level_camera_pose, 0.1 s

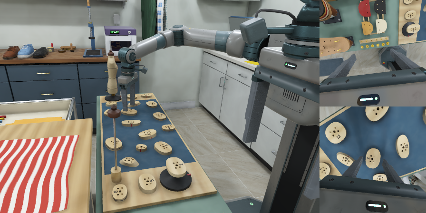R -146 455 1040, 0 100 0, -32 0 -95, 74. L 197 211 290, 0 100 0, -27 0 96, 128. Base. Camera 509, 1 40 92, 100 -3 0
R464614510500600500468500405074 L549553323500600500473500596128 B500500500

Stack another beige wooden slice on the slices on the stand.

R464615510
